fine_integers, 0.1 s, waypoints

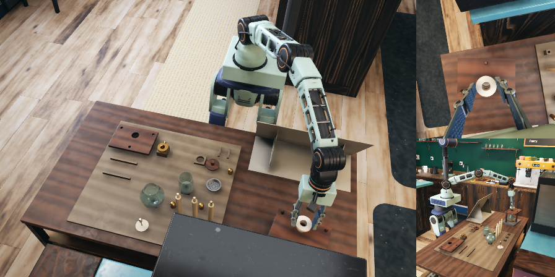R 695 304 1002, 18 0 -98, 8 -100 1, 52. Base. Camera 1271 115 2060, -61 -14 -78, -25 97 1
69534,30420,100183,31215,1336,2854,5213,0,0,0

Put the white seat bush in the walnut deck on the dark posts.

69716,30790,99083,31255,1377,2944,4300,2,-33,-1
